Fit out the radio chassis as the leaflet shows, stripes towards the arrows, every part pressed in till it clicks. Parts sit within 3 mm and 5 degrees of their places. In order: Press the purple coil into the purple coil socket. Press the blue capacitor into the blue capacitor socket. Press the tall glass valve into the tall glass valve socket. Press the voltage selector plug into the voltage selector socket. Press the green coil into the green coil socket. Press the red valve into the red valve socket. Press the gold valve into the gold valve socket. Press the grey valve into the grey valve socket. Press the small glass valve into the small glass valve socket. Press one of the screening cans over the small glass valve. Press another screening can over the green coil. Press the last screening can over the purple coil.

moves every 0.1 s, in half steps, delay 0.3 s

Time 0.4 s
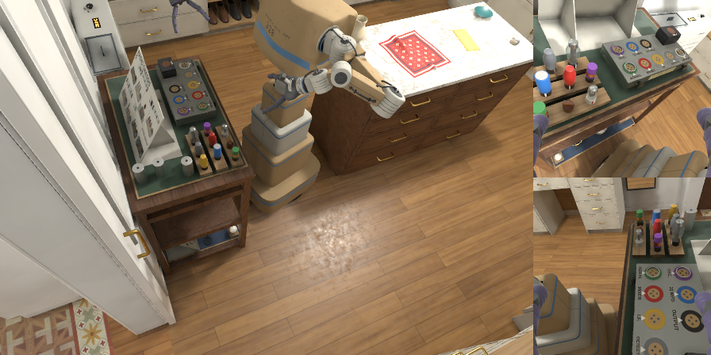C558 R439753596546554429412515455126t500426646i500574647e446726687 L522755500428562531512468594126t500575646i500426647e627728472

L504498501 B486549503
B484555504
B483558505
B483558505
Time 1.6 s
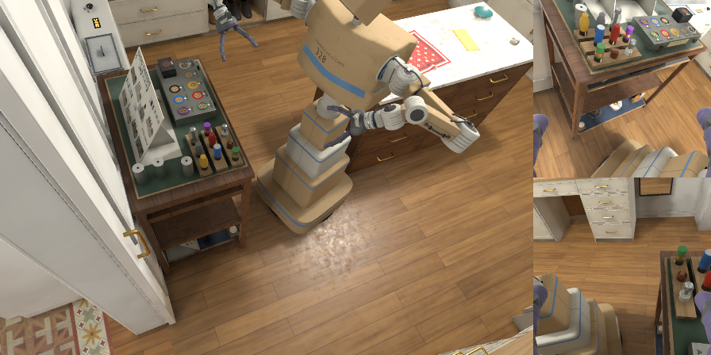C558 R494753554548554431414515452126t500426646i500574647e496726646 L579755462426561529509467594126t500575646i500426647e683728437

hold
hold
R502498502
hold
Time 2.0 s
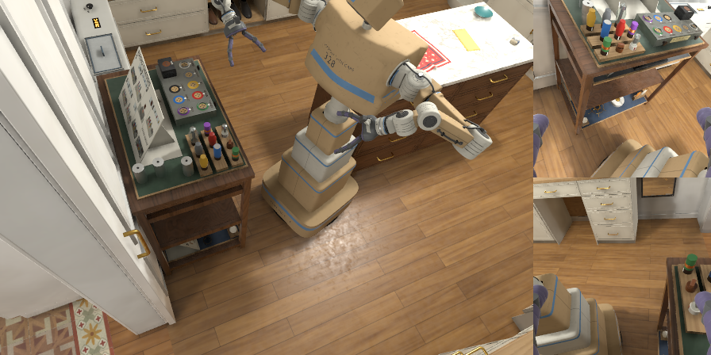C558 R499753551548554431414515452126t500426646i500574647e501726643 L585755458426561528509467594126t500575646i500426647e688728434

hold
R501502496497500508500t500510500i500490500
R495510491493500517500t500512500i500488500
R492518488488500524500t500511499i500489499
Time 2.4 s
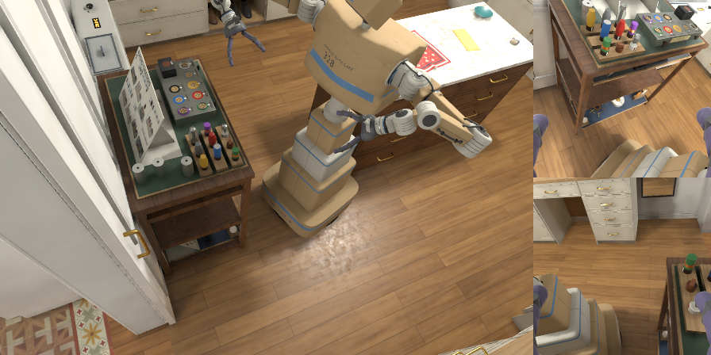C558 R499753551548554431414515452126t500426646i500574647e501726643 L585755459426561528509467594126t500575646i500426647e689728434

R490522486483500527500t500507499i500490499
R489524482478500531500t500506500i500489500
R487526480478502533500t500506500i500488500
R487528480476506530500t500506500i500488500
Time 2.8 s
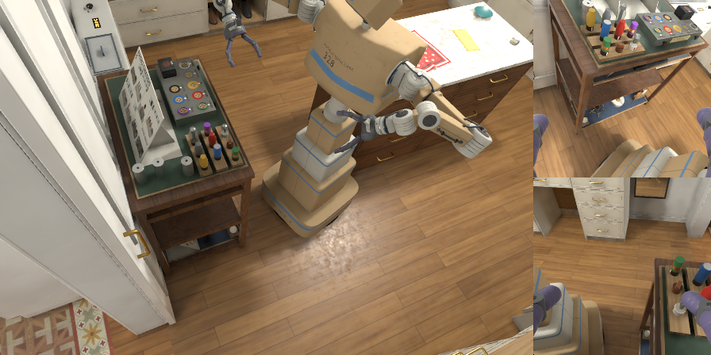C558 R497757548540555427413498451102t500440646i500559647e502728645 L584755459426561528509467594126t500575646i500426647e689728434

R487530480473508528500t500507500i500488500
R485530481471510525500t500508500i500488500
R485532479472512523500t500508500i500488500
R486532477470516521500t500508500i500488500
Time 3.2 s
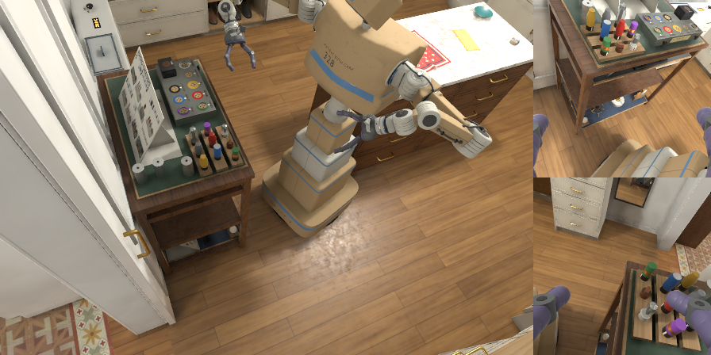C558 R493763543526549417415471456080t500448646i500544647e506730650 L584755459426561528509467594126t500575646i500426647e689728434

R486532477471520517500t500508500i500495500
R486534477471522513500t500509500i500496500
R486534477470526509500t500512500
R486534477473530505500t500503500i500493499
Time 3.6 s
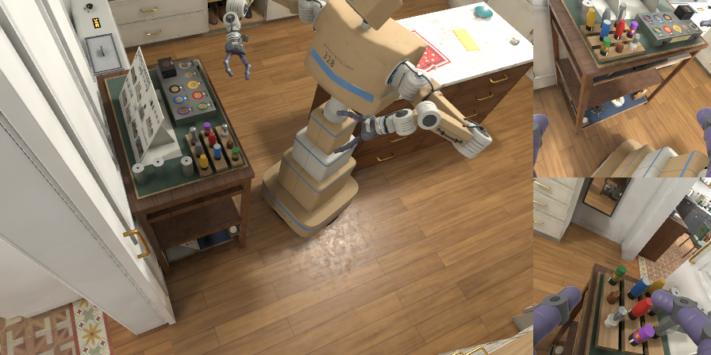C558 R489770538510535407418451472056t500458646i500531647e508733653 L584755459426561528509467594126t500575646i500426647e689728434

R486534477475532502500t500514497i500476493
R486534477478532498500t500505499i500493499
R488532478481534495500t500501501i500507502
R488530478485536491500
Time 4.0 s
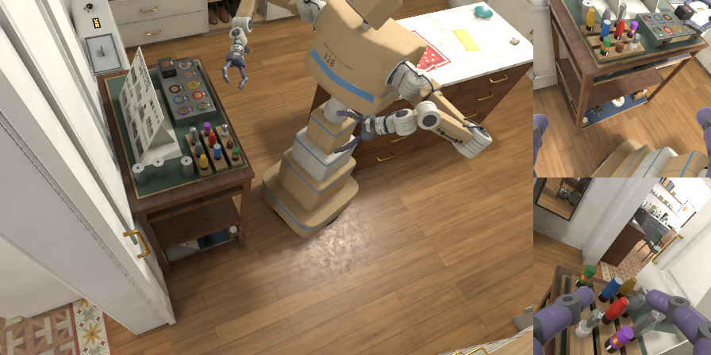C558 R485776532490516402417444499036t500469645i500522645e506740650 L584755459426561528509467594126t500575646i500426647e689728434

R490530478488536488500t500498501e488558451
R490528478490536486500e491558448
R490524478493536484500e495556448
R491526480495534481500
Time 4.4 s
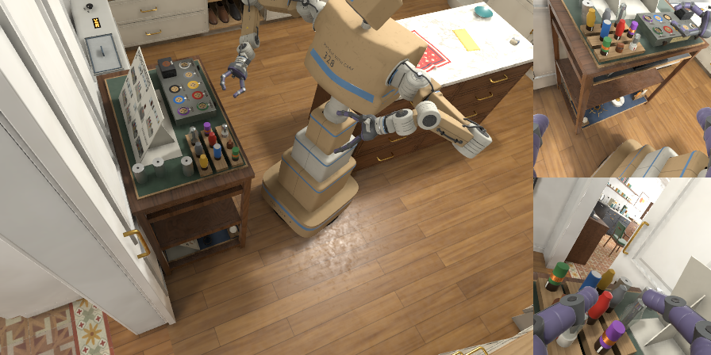C558 R481782528470507405417449522040t500470646i500527647e504748644 L584755459426561528509468594126t500575646i500426647e689728434

R492524478498532477500
R491522480500532476500
R491520480502532476500
R491518480504530474500
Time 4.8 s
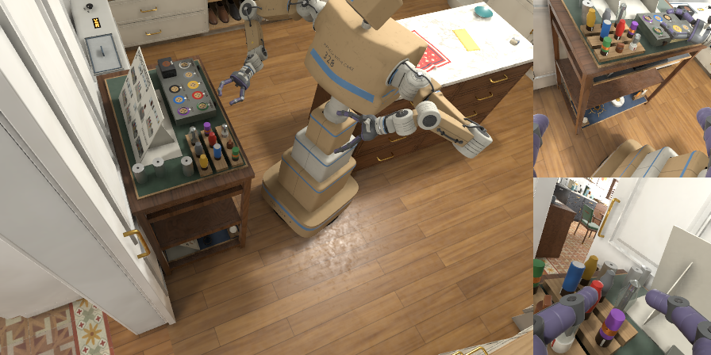C558 R478789523447509416420463546042t500470646i500529647e503761632 L585755459426561528509467594126t500575646i500426647e689728434

R489518482505528472500
R489516482505526472500
R491514482507524473500
R491516482509524469500
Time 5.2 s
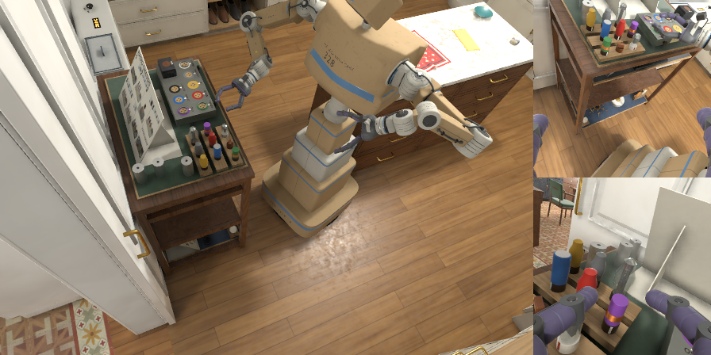C558 R475794519433523429426476562042t500470646i500529647e504769622 L585755458426561528509467594126t500575646i500426647e689728434

R493516483509522469500
R493512483509520469500
R491510484509518469500
R490510490509516469500
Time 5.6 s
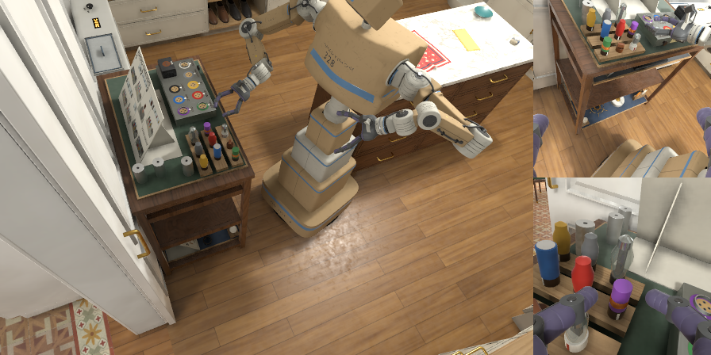C558 R472798515429541442433488573042t500470646i500529647e503771613 L585755458426561528509467594126t500575646i500426647e689728434

R491516492509516469500
R491512494508512475500
R493506495505508481500
R496502499504504490500
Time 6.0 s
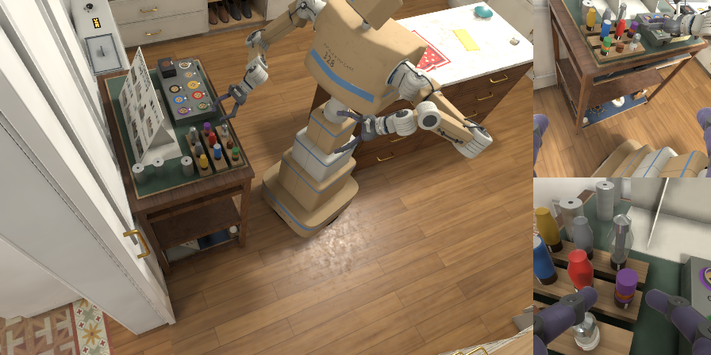C558 R470802512434560455442497581042t500470646i500529647e515785604 L585755458426561528509467594126t500575646i500426647e689728434

hold
R499496504500500500500
hold
hold
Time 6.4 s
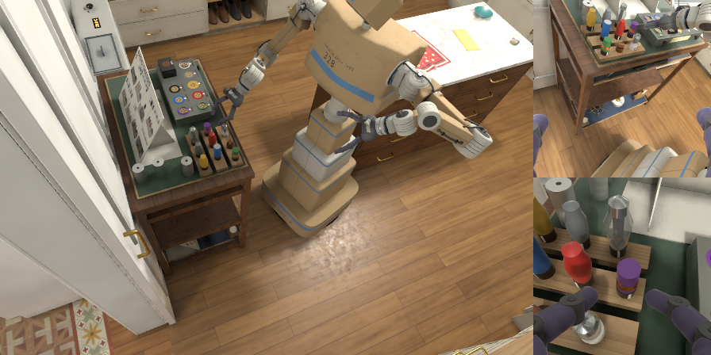C558 R469804511438567459444499583042t500470646i500529647e522789597 L585755458426561528509467594126t500575646i500426647e689728434

hold
hold
R499496504
R501494506
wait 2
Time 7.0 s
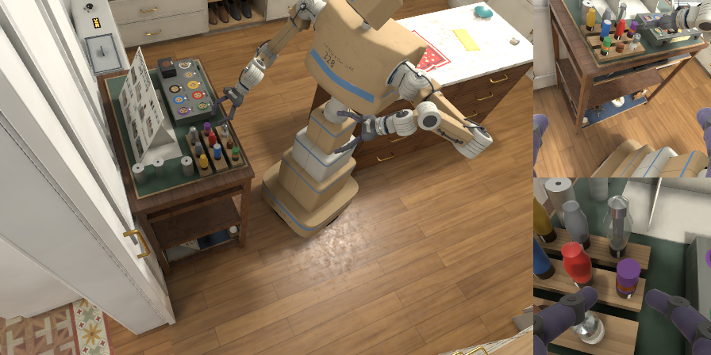C558 R469803511438567459444500583042t500470646i500529647e522789597 L585755458426561528509467594126t500575646i500426647e689728434

R500498502
hold
R494504499
R481514493
R470524489e481486493
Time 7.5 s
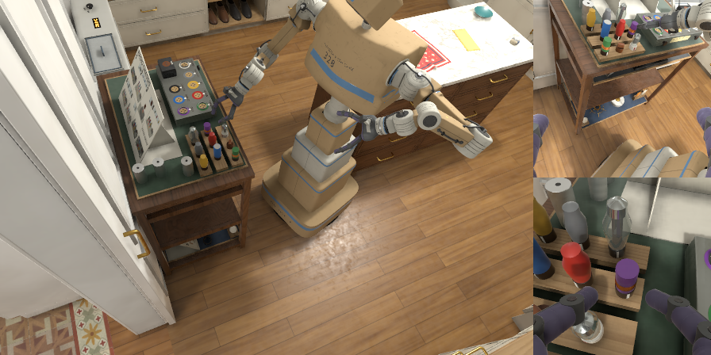C558 R469803512438567459444500583042t500470646i500529647e522789597 L585755458426561528509467594126t500575646i500426647e689728434

R462530483
R464528484
R474520487498500500500
R485512491t500505500i500495500
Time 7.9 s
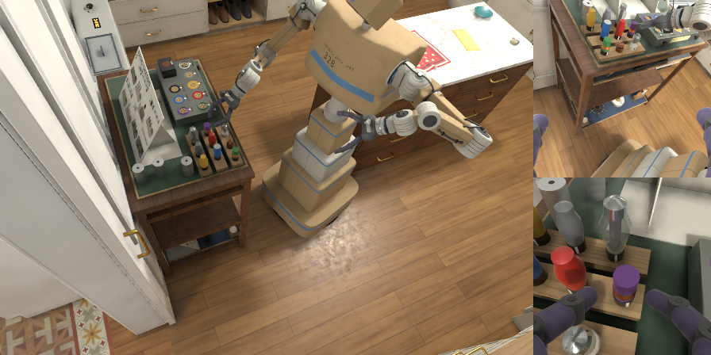C558 R464808509438567459444499583042t500470646i500529647e519787595 L585755458426561528509467594126t500575646i500426647e689728434

R494506497
R498502502t500505500i500494500
Rt500505500i500494500
Rt500505500i500494500
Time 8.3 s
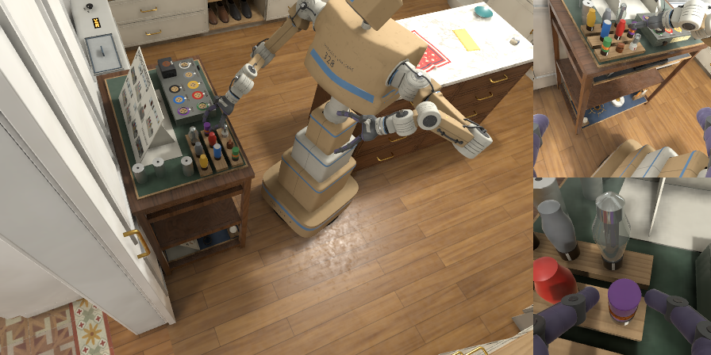C558 R460812506438567459444500583035t500474646i500525647e518786594 L585755458426561528509467594126t500575646i500426647e689728434

Rt500505500i500494500
Rt500507498i500490497
Rt500520491i500471486
Rt500531483i500456472
Rt500534480i500453467
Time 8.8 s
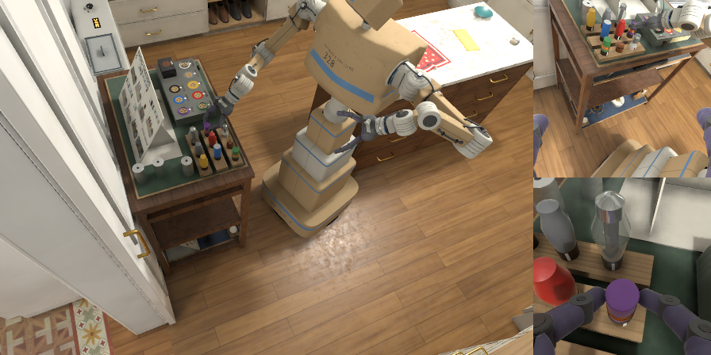C558 R459812506438567459444500583026t500479647i500521647e518786594 L585755458426561528509467594126t500575646i500426647e689728434

Ri500452467
R502486502t500533482
R502468502t500528486i500457474
R490448510500506500500t500522490i500464481
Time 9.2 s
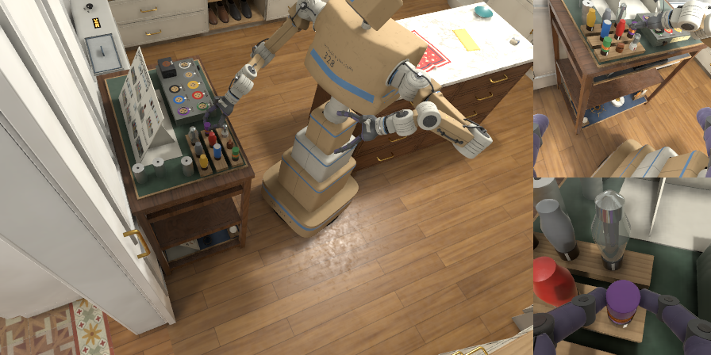C558 R459812506438567459444500583021t500482645i500520646e518786594 L585755458426561528509467594126t500575646i500426647e689728434

R474434524500514500500t500516494i500472488
R457436539500524500500t500515495i500474489
R442454553500532500500t500517493i500472487
R431472559500536500500i500473488
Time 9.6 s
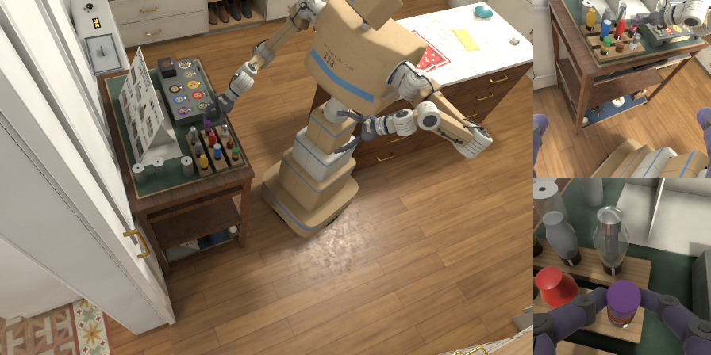C558 R459806507438567459446500584022t500481645i500520646e518785592 L585755458426561528509467594126t500575646i500426647e689728434

R430486561500538500500t500517493i500475489
R430490561500538502500t500518492i500472487
R433494559500536502500t500522491i500467484
R444498551500530500500t500518493i500472488
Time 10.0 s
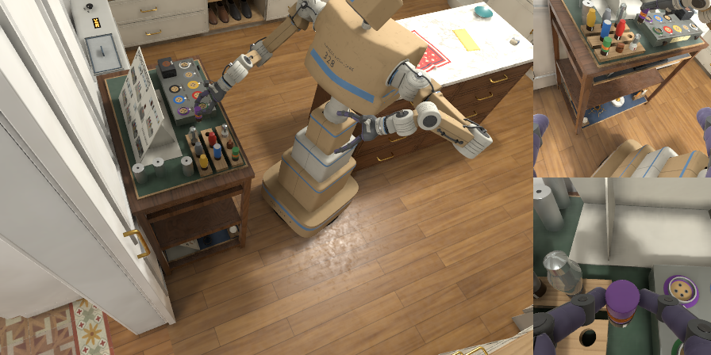C558 R445797518430567475467500594023t500480646i500519646e512779591 L585755458426561528509467594126t500575646i500426647e689728434

R461502536500520500500i500472487
R478502523500512500500t500517493i500473488
Rt500516494i500475489
hold
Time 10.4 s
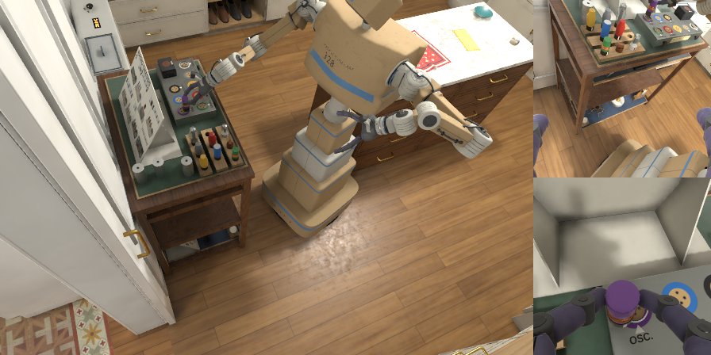C558 R433796529426567491488500599022t500480646i500519647e508775592 L585755458426561528509467594126t500575646i500426647e689728434

R502498502
hold
R500504502500502502500
R499512504
R499516506500502500500
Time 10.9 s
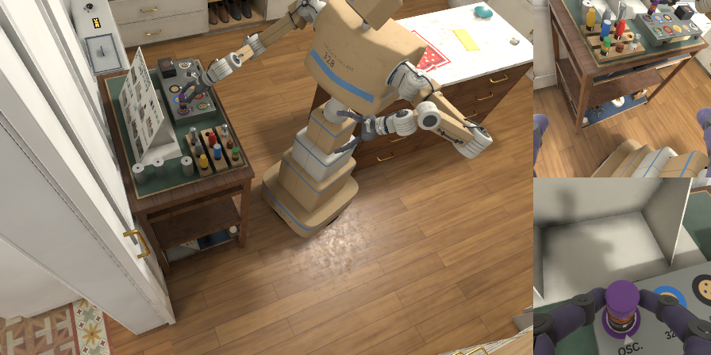C558 R430797531426567495493500600023t500480646i500519646e507774592 L585755458426561528509467594126t500575646i500426647e689728434

R501514504
R502510502
R502510502
R502512502
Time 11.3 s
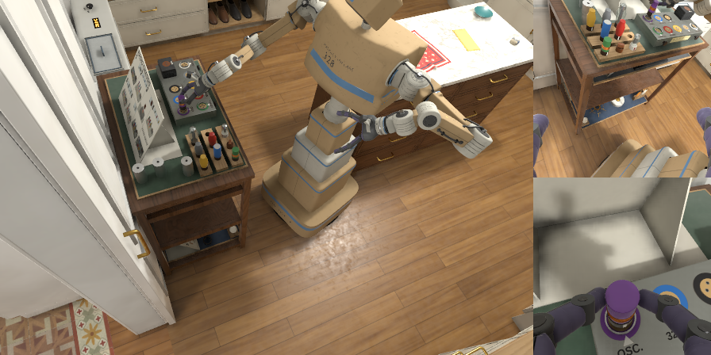C558 R430799532425567496495500600023t500480646i500519646e507774592 L585755458426561528509467594126t500575646i500426647e689728434

R502516502
R502512502
R502504502
Rt500518492i500472487
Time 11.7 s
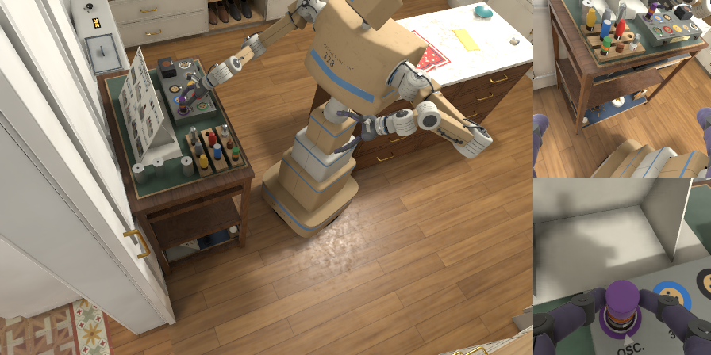C558 R430803532426567496495500600023t500480646i500519646e507775593 L585755458426561528509467594126t500575646i500426647e689728434

Rt500522491i500467484
Rt500525488i500463480
R502504502t500530485i500457474
R502510502t500532482i500454469
R501514504t500533481i500452467
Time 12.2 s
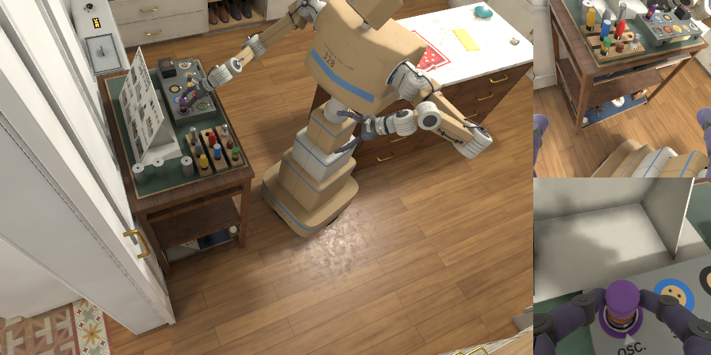C558 R430804531425567496495500600022t500481646i500519646e507775593 L585755458426561528509467594126t500575646i500426647e689728434

R501516504
R499518504i500452468
R499520504t500532482
hold
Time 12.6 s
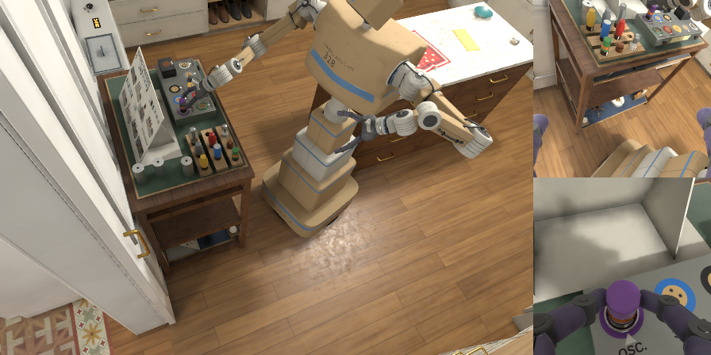C558 R430804531425566496495501600021t500482645i500519646e507775593 L585755458426561528509467594126t500575646i500426647e689728434

R503520505502500498500
hold
hold
R501508504
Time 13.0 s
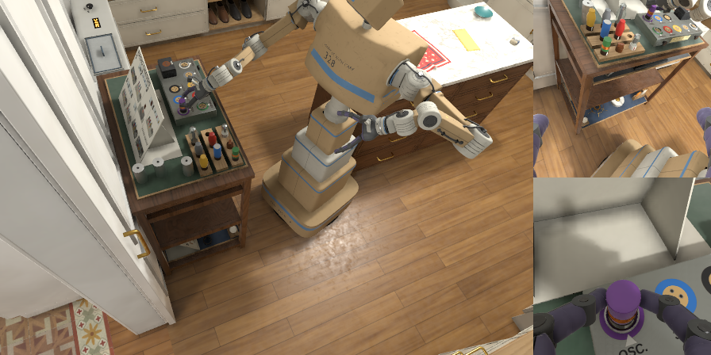C558 R430805531425566496495501600021t500482645i500520646e507775592 L585755458426561528509467594126t500575646i500426647e688728434

R501498504
R501494504
R503492505
R503492505
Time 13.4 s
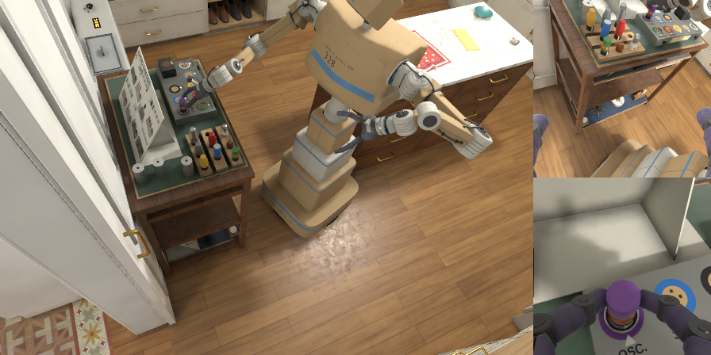C558 R430804531425566496495500600021t500482645i500519646e507775592 L585755458426561528509467594126t500575646i500426647e688728434

Rt500530484i500456472
Rt500533481i500453468
hold
Rt500526488i500462479
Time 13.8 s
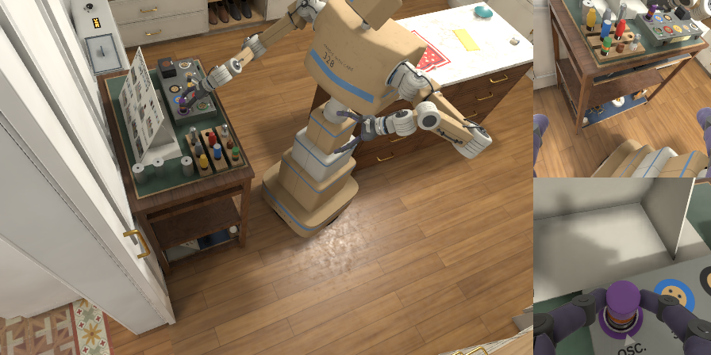C558 R430804531426567496495500600021t500481645i500519646e507775592 L584755458426561528509467594126t500575646i500426647e689728434

R501494504t500509497i500485495
R501498504t500499500i500501500
R502498502t500497500i500503500
Rt500496500i500505500
Rt500494500i500507500
hold
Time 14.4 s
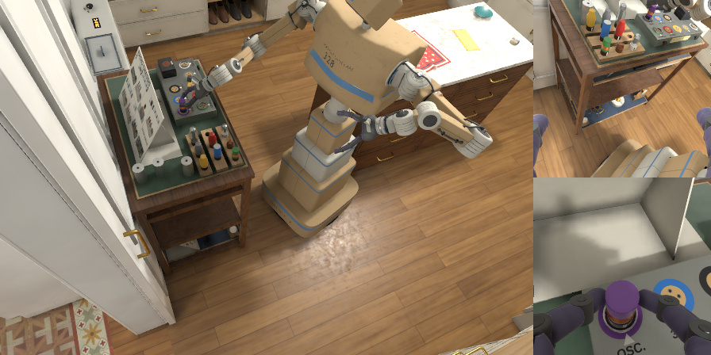C558 R430804532425566496495500600026t500479646i500521647e507775593 L585755458426561528509467594126t500575646i500426647e689728435

Ri500503500
hold
R504498503
hold
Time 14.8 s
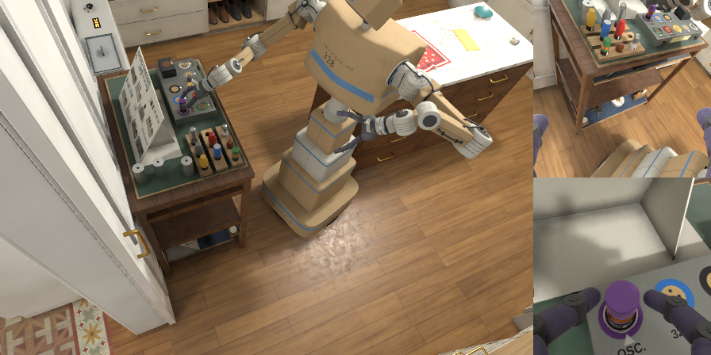C558 R430804531425566496495500600039t500472646i500528647e507775592 L585755458426561528509467594126t500575646i500426647e689728434

hold
hold
R516484501500498500500
R533470498500496500500t500496500i500503500
R559474486500490502500
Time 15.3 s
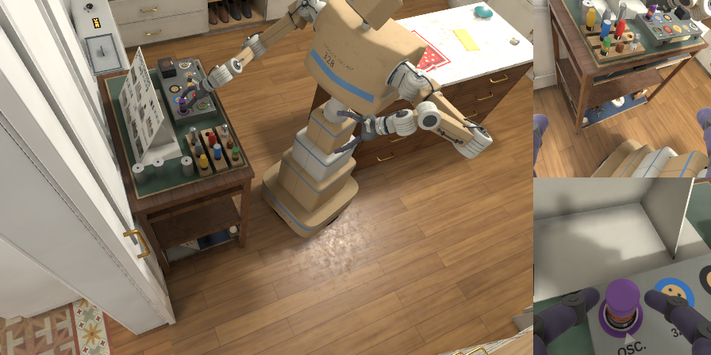C558 R430804531425566496495500600039t500472646i500528647e507775593 L585755458426561528509467594126t500575646i500426647e689728434

R580490471500486502500i500503500
R586496452500484502500
R580498435500482502500
R574498424500482502500
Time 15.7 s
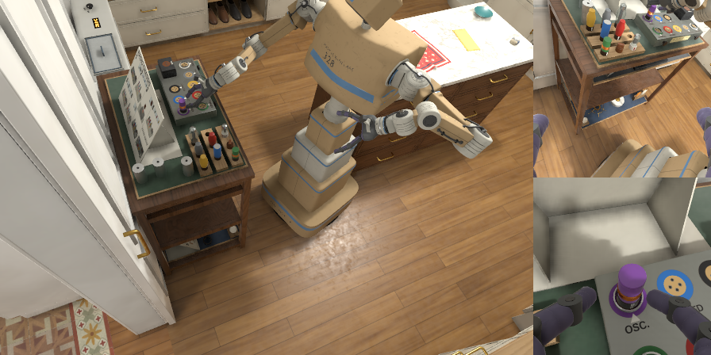C558 R442800528425566491488500599045t500468646i500530647e509777595 L585755459426561528509467594126t500575646i500426647e689728434

R571498421500484502500
R569498421500484502500
R565498420498482502500
R565498418498482502500
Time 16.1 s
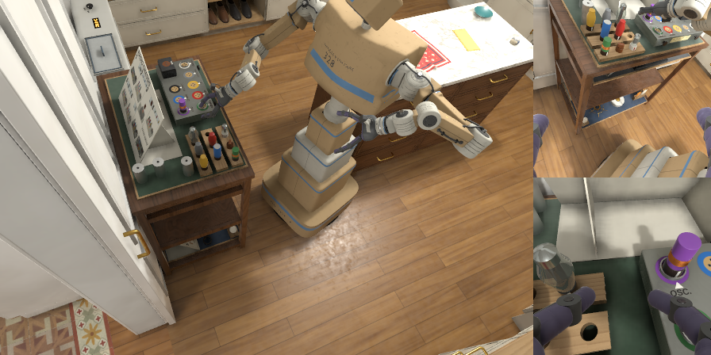C558 R456800514425564483477500597046t500468646i500531647e509777591 L585755458426561528509467594126t500575646i500426647e689728434

R565498420498482502500
R564498422498484502500
R559498427498484502500
R546498445500488502500
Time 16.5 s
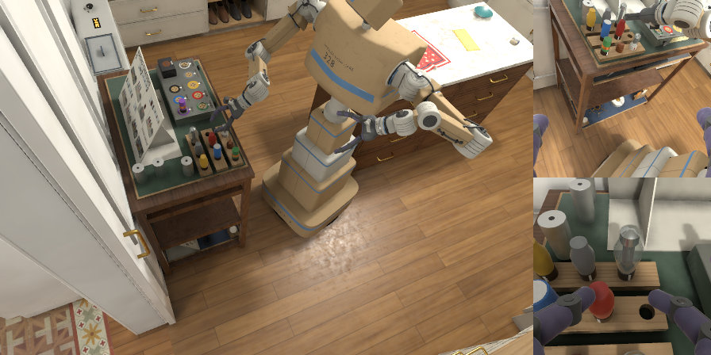C558 R471800493427563472464500593046t500468646i500531647e513774577 L585755458426561528509467594126t500575646i500426647e689728434

R533496461500490502500
R517496483498494500500
hold
hold
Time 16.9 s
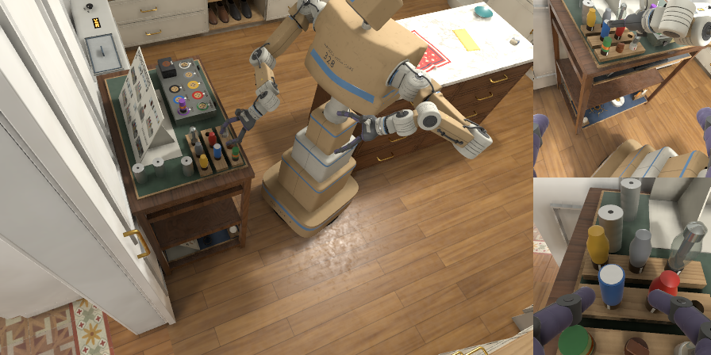C558 R481800480429561466456499590046t500468646i500531647e517772568 L585755458426561528509467594126t500575646i500426647e689728434

R499498504
R498500502
R488510498
R477520492
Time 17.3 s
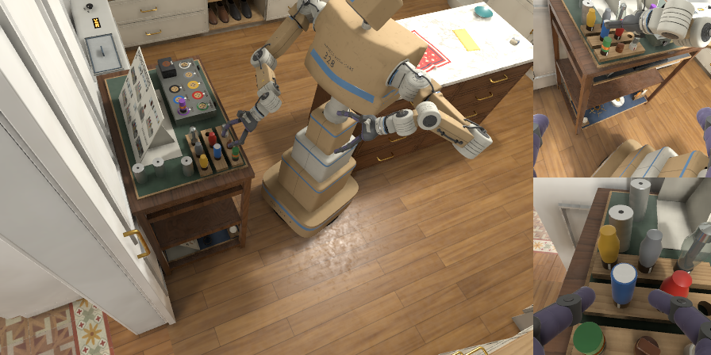C558 R482800479430561464455500589046t500468646i500531647e518772567 L585755458426561528509467594126t500575646i500426647e689728434

R470526487
R466530486
R471524489
R479516494t500504500i500495500e517502483
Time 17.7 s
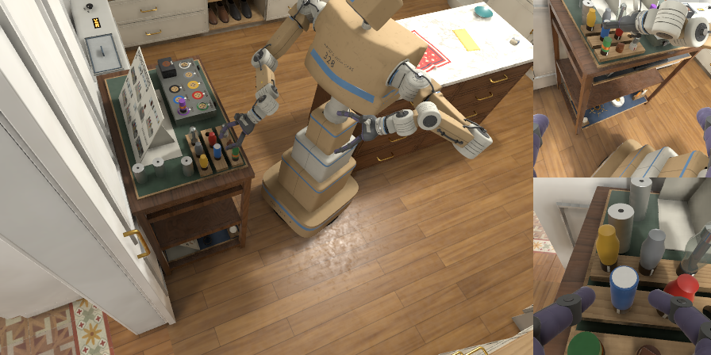C558 R478804477430562465455500589046t500468646i500531647e519772566 L585755458426561528509467594126t500575646i500426647e689728434

R488508498
R496504501t500504500i500495500
Rt500504500i500495500
Rt500504500i500495500
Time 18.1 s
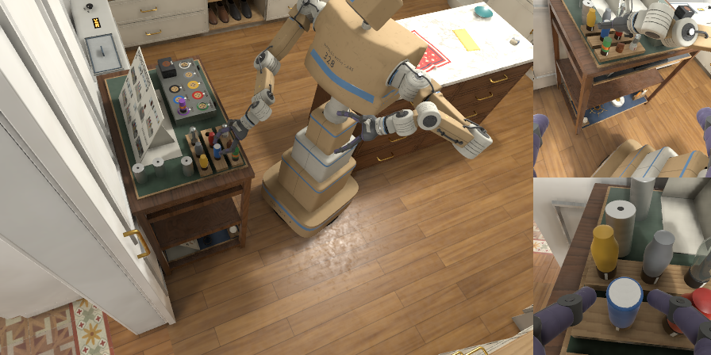C558 R473809475430562465455500589040t500471646i500528647e522773563 L585755458426561528509467594126t500575646i500426647e689728434

R501496504500502500500t500504500i500495500
Rt500504500i500495500
Rt500504500i500499500
Rt500512496i500481493
